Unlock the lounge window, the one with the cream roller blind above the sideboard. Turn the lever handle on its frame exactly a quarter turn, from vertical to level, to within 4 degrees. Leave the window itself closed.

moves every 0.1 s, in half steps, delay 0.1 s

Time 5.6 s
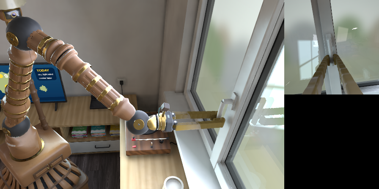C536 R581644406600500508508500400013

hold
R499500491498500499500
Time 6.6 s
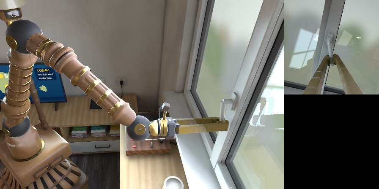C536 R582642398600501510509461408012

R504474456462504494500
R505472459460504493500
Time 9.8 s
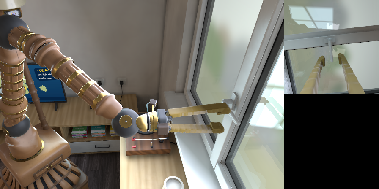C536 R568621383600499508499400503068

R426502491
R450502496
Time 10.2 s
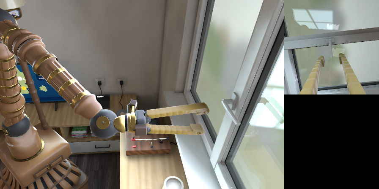C536 R553621382600499508499400503069

R499502497
hold
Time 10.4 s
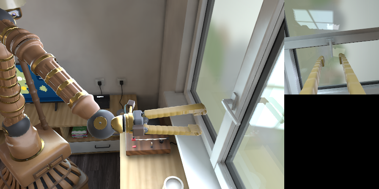C536 R552621381600500508500400503069

hold
hold
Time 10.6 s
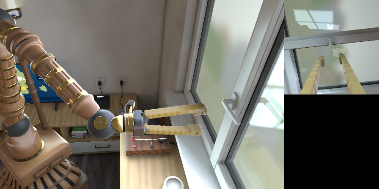C536 R552621382600500508500400503069

hold
hold
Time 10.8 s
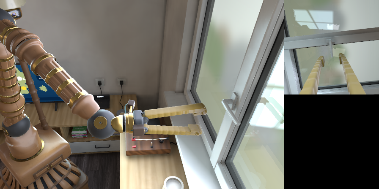C536 R552621382600500508500400503069

hold
hold
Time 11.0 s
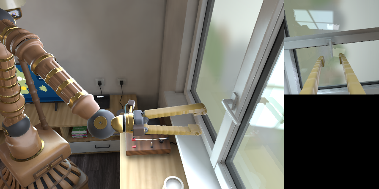C536 R552621382600500508500400503069

hold
hold
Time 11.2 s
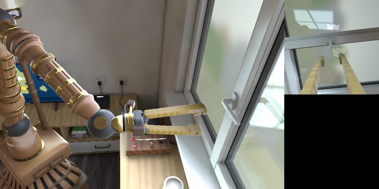C536 R552621382600500508500400503069

done
